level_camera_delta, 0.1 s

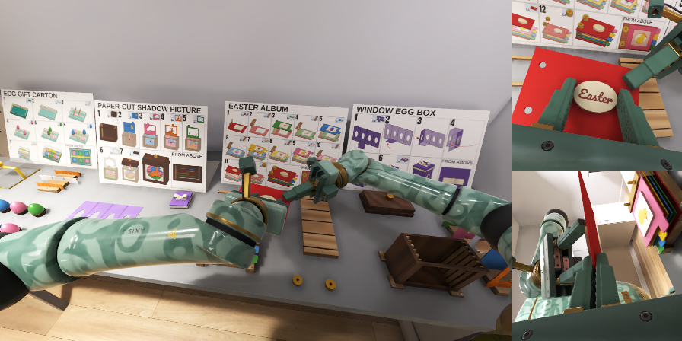R 78 346 325, -90 12 -42, 6 98 17, 2. L 25 336 304, 27 57 78, 94 0 -34, 46. Base. Head -22 39. Camera 509, 0 63 78, 100 0 0

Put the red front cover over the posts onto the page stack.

R500500501500500500522 L500500500500500500490 E500500
